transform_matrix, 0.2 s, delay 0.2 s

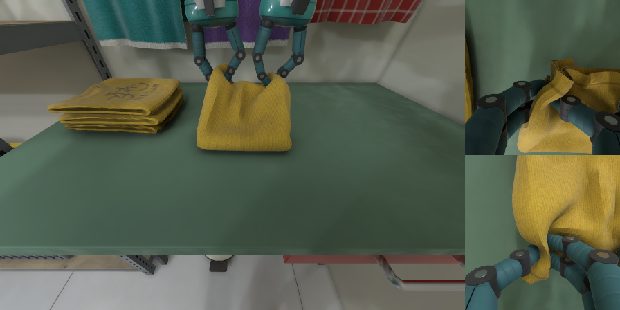R 551 -85 943, 0 7 -100, -3 100 7, 1, tips 0 -9 144, 12 10 146, -12 8 147. L 560 27 942, -1 -7 -100, 0 -100 7, 2, tips 0 15 144, 12 -3 147, -12 -4 147. Base. Head 0 42. Camera 192 0 1046, 74 0 -67, 0 -100 0
right matrix: -1.000 -0.027 -0.001 0.551 -0.027 0.997 0.066 -0.085 -0.001 0.066 -0.998 0.943; gripper: 0.001; thumb: 0.000 -0.009 0.144; index: 0.012 0.010 0.146; middle: -0.012 0.008 0.147
left matrix: 1.000 0.000 -0.011 0.560 0.000 -0.997 -0.071 0.027 -0.011 0.071 -0.997 0.942; gripper: 0.002; thumb: 0.000 0.015 0.144; index: 0.012 -0.003 0.147; middle: -0.012 -0.004 0.147
base: 0.000 0.000 0.000
head: -0.001 0.733

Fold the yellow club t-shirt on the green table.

right matrix: -1.000 -0.027 -0.003 0.551 -0.027 0.997 0.066 -0.084 0.002 0.066 -0.998 0.942; gripper: 0.000; thumb: 0.000 0.012 0.133; index: 0.012 -0.007 0.139; middle: -0.012 -0.009 0.138
left matrix: 1.000 0.001 -0.013 0.561 0.000 -0.997 -0.072 0.027 -0.013 0.072 -0.997 0.940; gripper: 0.000; thumb: 0.000 -0.006 0.134; index: 0.012 0.014 0.138; middle: -0.012 0.013 0.137
head: -0.002 0.733
